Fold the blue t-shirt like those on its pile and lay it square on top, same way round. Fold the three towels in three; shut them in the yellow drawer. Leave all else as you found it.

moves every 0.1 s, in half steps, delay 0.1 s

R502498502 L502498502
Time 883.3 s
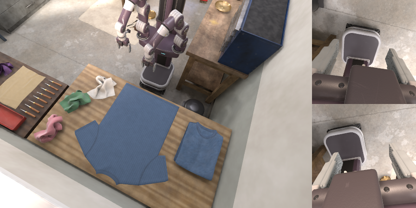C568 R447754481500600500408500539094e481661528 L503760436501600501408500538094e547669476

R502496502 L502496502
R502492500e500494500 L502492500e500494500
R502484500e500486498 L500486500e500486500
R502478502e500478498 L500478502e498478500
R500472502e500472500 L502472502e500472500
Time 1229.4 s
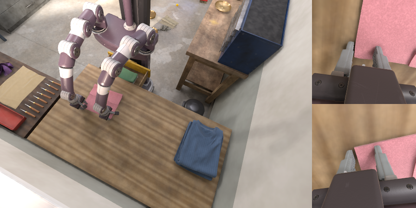C568 R377766347502600505539495592041e390664395 L429768328502600505532494595040e453658364

hold
R500500502
hold
hold
R500502502 L502502502
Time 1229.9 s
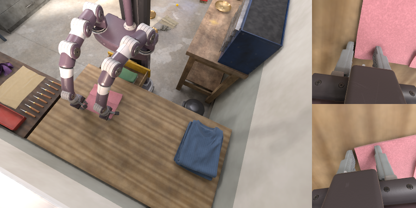C568 R377766347502600505539495592041e390664395 L429768328501600505532495595040e453658364

R500504502 L502506502
hold
hold
hold
R502502506500500500494 L504504506498500500494
R503502510 L504504508
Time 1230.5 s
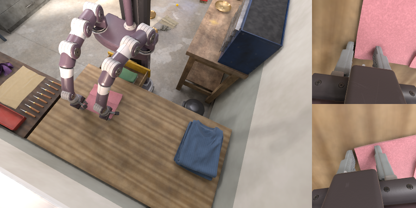C568 R377766347502600505539495592041e390664395 L429768328501600505532495595036e453658364

R504502508500500502494 L504506508500500500494
hold
hold
hold
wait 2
R502502504498500500494 L504504506500500500494
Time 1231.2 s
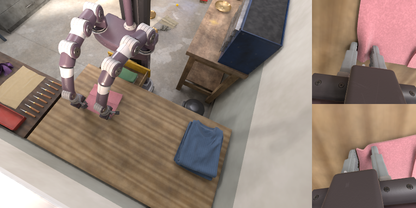C568 R377766348502600505539494592029e390663395 L430768329501600505532495595028e453658364

R504502508 L503504510
R504502506500500500494 L502506508498500500496
hold
L502506504
hold
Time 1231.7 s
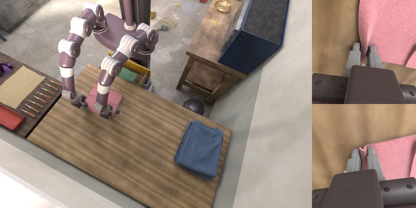C568 R378766349502600505539495592017e390662395 L430768330502600505532495595018e453657365

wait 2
R502504504500500500494 L504506506500500500494
R504504506 L504506508
R504504506500500500494 L504506508
R502504504 L502506504500500500497
hold
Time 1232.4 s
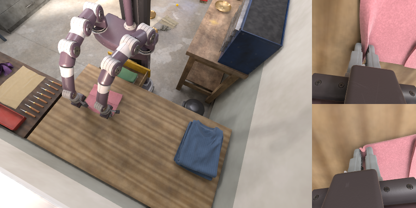C568 R378766349502600505539495592011e391662395 L430768331502600505532495595009e453656365

L502506504
hold
hold
R504504508500500500496 L504506508500500500497
R503504510 L505506510
R504504508500500500497 L503506510
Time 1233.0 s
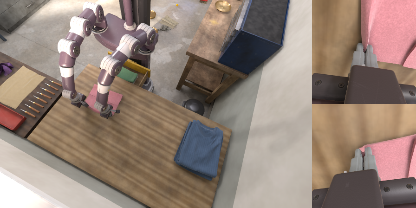C568 R378766350501600505539495592006e391661395 L430768331501600504532496595005e453656365

hold
L504506506502500500497
hold
hold
R504492506496498500504 L504496506496500502504
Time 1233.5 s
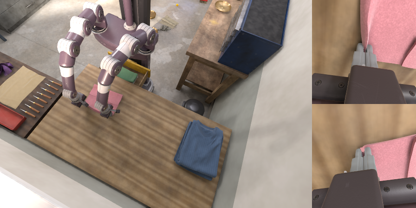C568 R378766350502600505539495592005e391660395 L430768332501600505532495595004e453656365

R505480510492496502500 L503484510492500504500
R505466514488494503500 L505466516490502505500
R509454521484494505500 L507454522486502507500
R512450527482494507500 L510452529483500509500
R514452531480496507500 L512454531481500513500
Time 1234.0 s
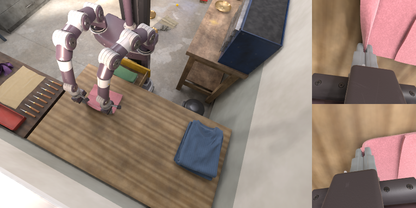C568 R380757354498600492534508594005e392643398 L432759336495600493532508594005e454641369

R514458537476498507500 L516458537479502515500
R518464543474498506500 L518464543477500515500
R519474549472500506500 L519476547475500517500
R519484551470502506500 L519486549475502519500
R521492551470500506500 L519494549477502519500
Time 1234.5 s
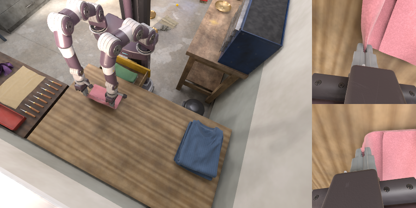C568 R385749367492594466532535588005e395629405 L437751348480594471530534589005e457629376

R521500551472500506500 L519502551477500519500
R521512551474500504500 L519512549479500519500e488538499
R519520549476500505500 L519522547481502517500e481556489
R516524541478502503500 L518528541485502513500
R514528535482502503500 L514530535485500513500
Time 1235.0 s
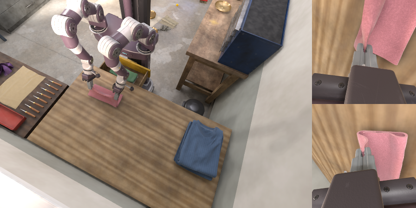C568 R390753380488583445531556577005e396637404 L442755361466583456524553581005e453639376

R512530529484500503500 L512530529487500511500
R511530525486500503500 L511530523489502509500
R507524516490500501500 L505526514492502508500
R504518508492500502500 L503518510494500506500
R502510506 L504508506
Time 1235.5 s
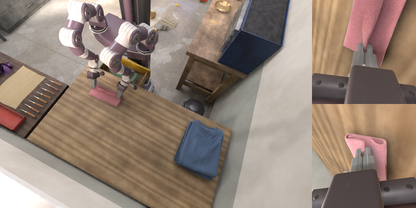C568 R393760385486576437530564571005e397651402 L444762366459576449520562576005e451655376

L502502502
hold
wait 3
R500498500
R498500498
hold
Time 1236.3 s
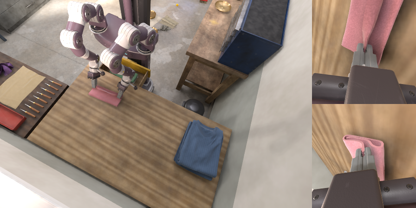C568 R392761385486576436529565570005e397652402 L444763366459575449520562576005e451656376

hold
R502498502
hold
R502496504500500500524 L502498502500500500523
R502496508502500498500 L502496506502500498500
R503494510504500498500 L503492510504500498500
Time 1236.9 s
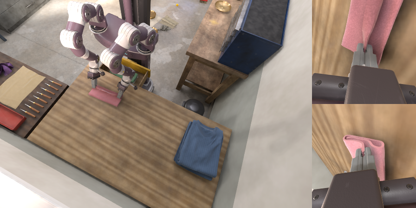C568 R393761385486576437530564571019e396651402 L444763367459576449520562576022e451655376

R505490512504498498500 L505492514504500498500
R509486517510498499500 L507488518508500494500
R511482525518500495500 L511482525517500489500
R511476525524500493500 L509478525521500485500
R509474521526500494500 L507474520521502483500
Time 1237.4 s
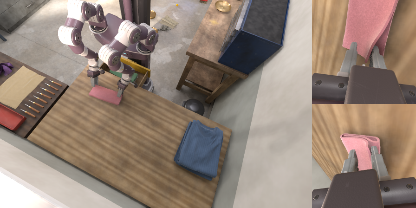C568 R394757390489583445531555578029e397642404 L446759371465583457524552582028e451645378

R505472512528500494500 L505470512521502481500
R502468506528500496500 L504466506523500481500
R502462502528500496500 L502462504523500481500
R502460502528500494500 L502460502523500481500
R502466502522500495500 L500466502517500485500
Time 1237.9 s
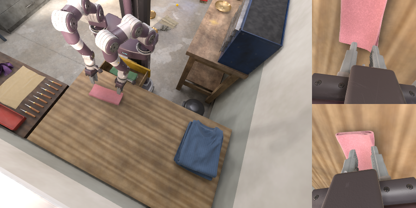C568 R396749392494595469533532589029e399623409 L447750374479595476531530590028e454625382

R500482502512500499500 L500482500508500492500
hold
L500498500
hold
hold
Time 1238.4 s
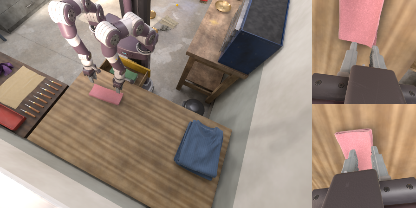C568 R395745392495597476533524591029e399621410 L447747374484597482532523592028e455622383

hold
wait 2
R500500500500494500518 L500498500502492500519
R500500498502484502500 L500500500504484502500
R498500496504476502500 L500502498506476504500
R498502494504470504500 L498502496508470506500
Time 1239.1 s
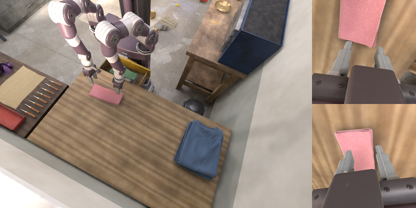C568 R395746392496597477526523594047e398621410 L447747374485597482524521595047e455622382

R496504492504466504500 L498502494510468507500
R496504492504466504500 L498502494510468505500
R496502494504466504500 L498502496510468505500
R498502494504466502500 L498502496510468505500
R498502494504468502500 L498502496508468504500
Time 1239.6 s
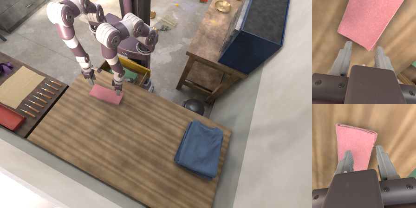C568 R394747389499598480493520598047e396622409 L446748372485598486493513599047e456623380

R498504494502466502500 L498502496508466504500
R498504494502466502500 L498502494510466505500
R496502492502468502500 L500502494510468505500
R496502492502466502500 L500504496508468502500
R498504494502466502500 L498502496508468502500
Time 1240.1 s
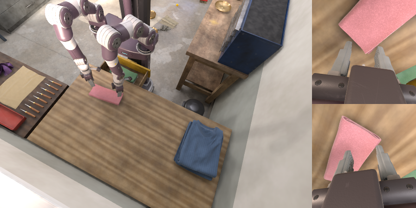C568 R393748387503599483462516591047e394623408 L446750370485598490461504592047e457624378

R498504496502466502500 L498502496510468503500
R498502496502466502500 L498502496510466503500
R498502494500466500500 L498502496508466502500
R498504494500466500500 L500504496508468502500
R498504496502466500500 L498502494508468502500
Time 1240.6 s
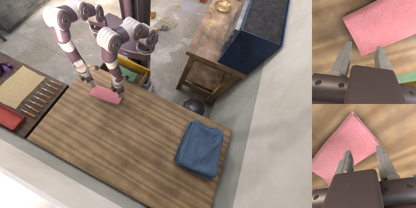C568 R392749385506599486434514574047e392625405 L445751368486599493434496575047e457625376

R498504496500466500500 L498502496510466503500
R498502494500466500500 L498502496510466503500
R498502496500466500500 L500504496508466502500
R498504496500466500500 L500504496508466502500
R498504496500468500500 L498502496508468500500
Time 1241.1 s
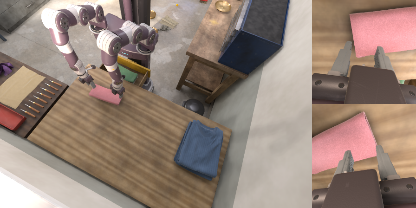C568 R391750382509599489414514548047e390627404 L445752366485599497414489550047e457626373

R498502496500472500500 L498500496506474500500
R498500498500480500500 L498500498504482500500
R498500500500490500500 L500500500502490500500
hold
hold
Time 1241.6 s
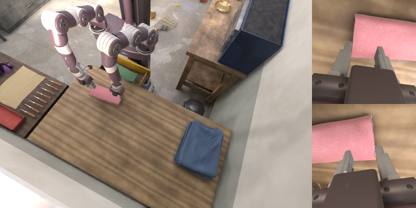C568 R390751381511599491406513531047e389628404 L444752365486599499406487533047e457626372

R502514502 L502514502
R500532500 L502532502
R500544498 L502544502
R498548498498500500500 L500548502
R500542500 L500544502
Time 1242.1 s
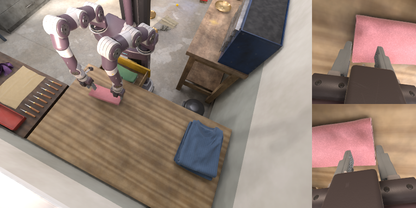C568 R390759380511599491406513532047e388636400 L444760365486599499406487533047e455635369

R500532500 L502534502
R500520502 L502520502500500502500
R500510502 L502510502
R502504502 L502504502
hold
